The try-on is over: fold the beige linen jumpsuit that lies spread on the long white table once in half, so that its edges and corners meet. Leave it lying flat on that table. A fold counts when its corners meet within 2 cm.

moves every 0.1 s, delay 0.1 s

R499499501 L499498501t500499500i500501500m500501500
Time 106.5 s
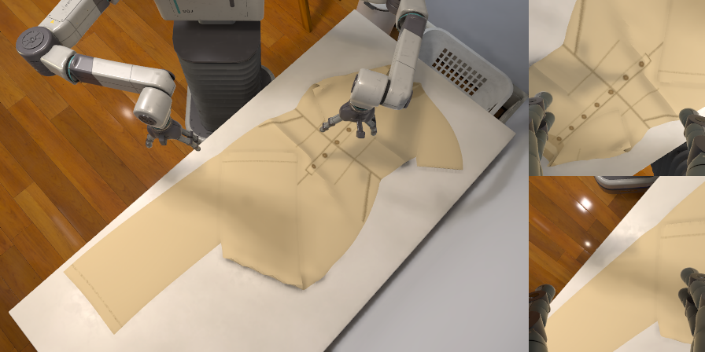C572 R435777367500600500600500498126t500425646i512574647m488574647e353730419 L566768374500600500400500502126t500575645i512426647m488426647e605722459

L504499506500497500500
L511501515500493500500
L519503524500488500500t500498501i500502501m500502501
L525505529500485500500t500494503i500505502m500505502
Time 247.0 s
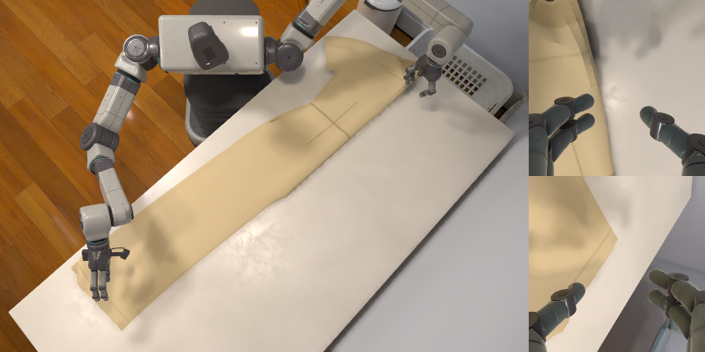C572 R382806265494567426515427433066t500458646i512541647m488541647e361814389 L637802429500600500552500414047t500533646i512469646m488469647e578744504

R500472504e518478504 L499478504e507477504
R499468504499501500500e520471506 L499473504e508471504
R499468503e521468506 L500471502e509469502
R499477501500500500500e518470506 L499475500e510472501
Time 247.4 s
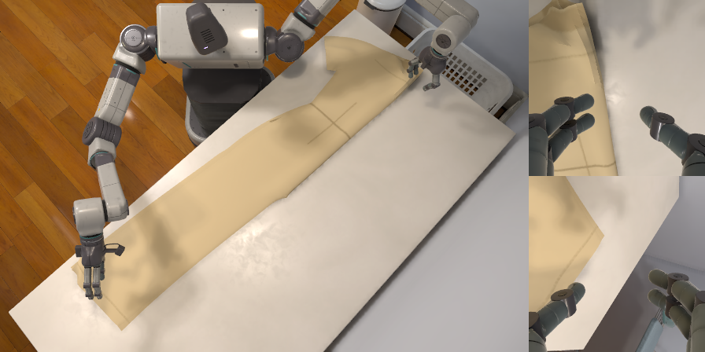C572 R383793266493565425515426434066t500458646i512541647m488541647e366805390 L637792431500600499552499414047t500533646i512469646m488469647e579736507

R499480499e517469506 L499477499500500500500e509474502
R499480500e516469507 L499478500e509474502
R499479501e516467507 L499478500e509474502
R499480502e515467507 L499479501e509475501
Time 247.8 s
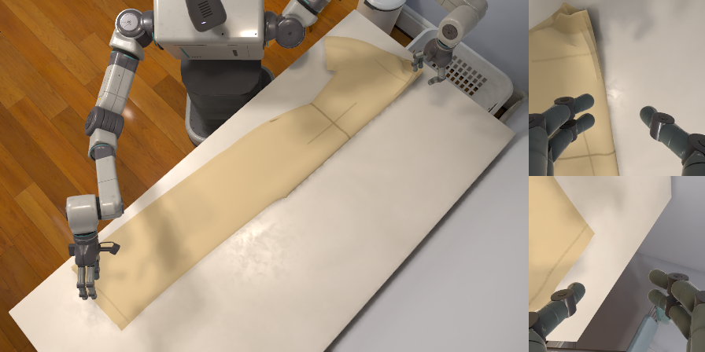C572 R383784266494566425515426434066t500458646i512541647m488541647e373792393 L637782430500600499552499414047t500533646i512469646m488469647e582724509

R499481501e516466507 L499479500e509475501
R499482500e518465507 L499479500e509475500
R499483500500500500500e519463506 L499479499e509474499
R499487501501500500500e520464506 L498482499e509475498
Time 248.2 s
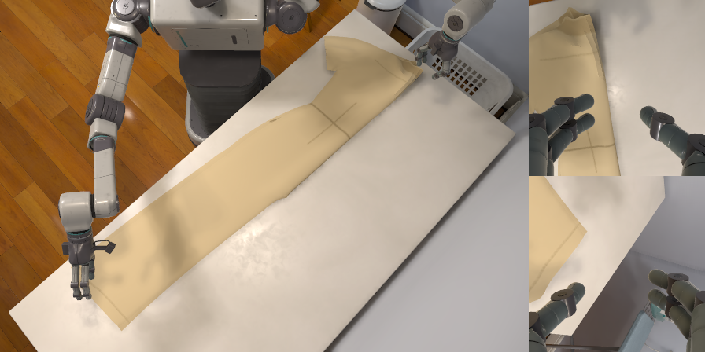C572 R383776265494566425515426434066t500458646i512541647m488541647e379779396 L637774430500600499552499414047t500533646i512469646m488469647e585714511

R499493500e519466506 L498487499501500499500e509478498
R500500500501500500500e516478503 L499493499e507487496
hold
R499503501
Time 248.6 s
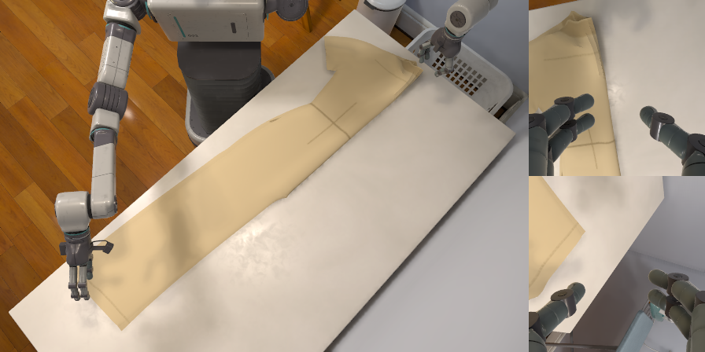C572 R383774265494567426515427433066t500458646i512541647m488541647e385766399 L637770430500600500552500414047t500533646i512469646m488469647e588705511

L498497501500500500500
hold
hold
R499496503 L501506512501502501500e506510504
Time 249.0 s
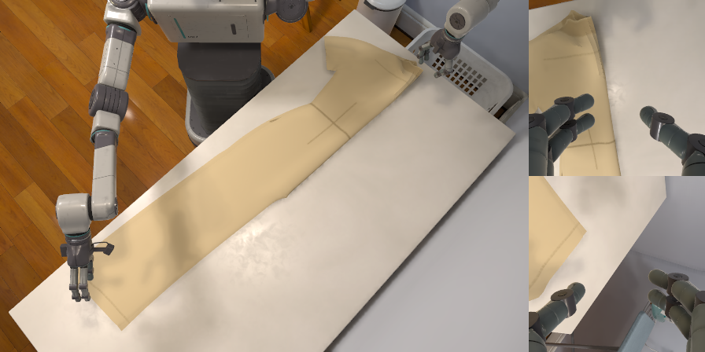C572 R383775264493567426515427433066t500458646i512541647m488541647e385767399 L636770429500600500552500414047t500533646i512469646m488469647e588705511

L502517522503504501500e508517510
L503525528504505502500
L503526530505505502500
L503526530505506502500
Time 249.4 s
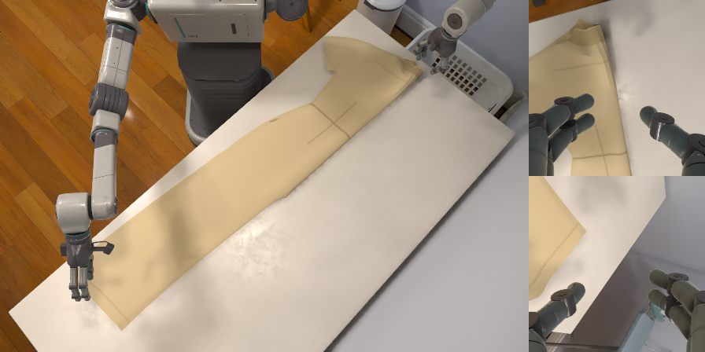C572 R383775265493567426515427433066t500458646i512541647m488541647e385767399 L638779438498600505547505412047t500533646i512469646m488469647e589710515

L502527530504506501500
L503529531504506501500
L504529531504505502500
L504530531505505502500
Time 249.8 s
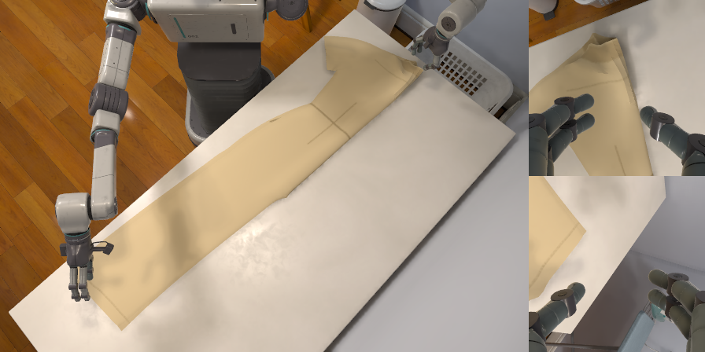C572 R382775265494567426515427433066t500458646i512541647m488541647e385767399 L640791451497599511539512409047t500533646i512469646m488469647e588712520

L504530532505506502500
L503530531504506501500
L503531531504505501500
L504533534505505502500e505510502
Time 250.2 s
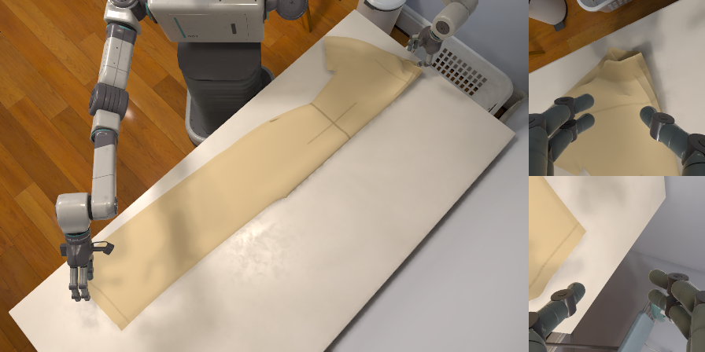C572 R383775265493567426515427433066t500458646i512541647m488541647e385767399 L642805464495598518531519407047t500533646i512469646m488469647e588714522

L505536537505506503500
L504534530504505502500e507506494
L503527519503504501500
L500522509
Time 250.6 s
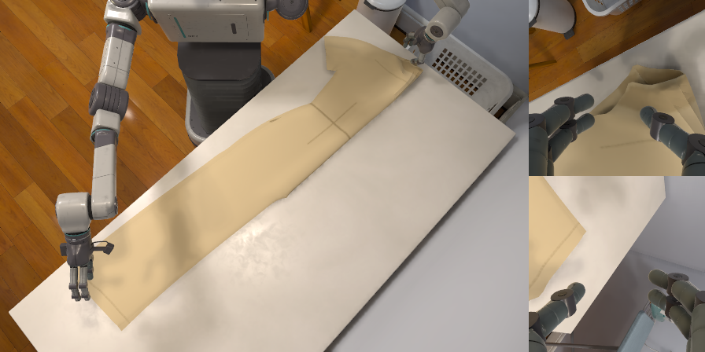C572 R383775265493567426515427433066t500458646i512541647m488541647e385767399 L644820477493597525523526406047t500533646i512469646m488469647e590717522

L499518503501501500500
L499513501
L499509501
L500504501
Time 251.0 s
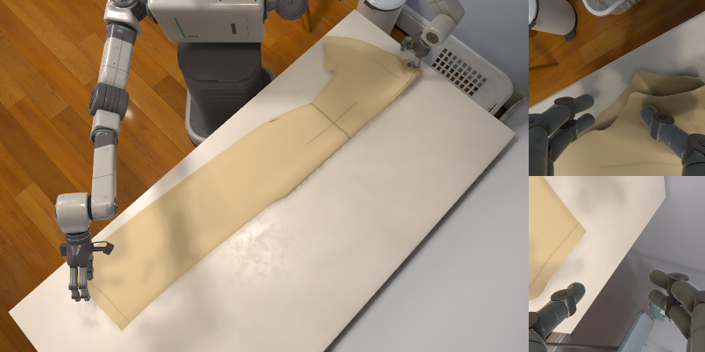C572 R383775264493567426515427433066t500458646i512541647m488541647e385767399 L644828478493596527522528406047t500533646i512469646m488469647e592719520

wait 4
L499499501t500499500
hold
Lt500499499
hold
